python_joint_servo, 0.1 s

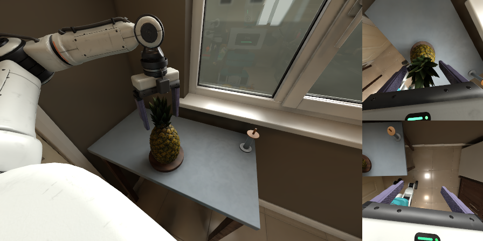R joints -21 140 47 88 -44 102 -147, 402 -282 413, 0 0 -100, 0 -100 0, 128. L joints 119 62 -100 113 109 -99 121, 393 289 243, 0 0 -100, 94 -34 0, 110. Torso joints 395. Base. Head 33 40. Camera 142 46 524, 65 41 -64, 54 -84 0
right.servo_j([-0.371, 2.440, 0.816, 1.538, -0.762, 1.785, -2.561])
right.gripper.move(0.128)
left.servo_j([2.083, 1.087, -1.745, 1.970, 1.900, -1.736, 2.115])
left.gripper.move(0.110)
torso.move(0.395)
base.move(0.000, 0.000, 0.000)
head.move(0.568, 0.699)

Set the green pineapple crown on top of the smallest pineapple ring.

right.servo_j([-0.371, 2.439, 0.816, 1.538, -0.763, 1.785, -2.561])
left.servo_j([2.082, 1.052, -1.732, 2.000, 1.920, -1.724, 2.179])
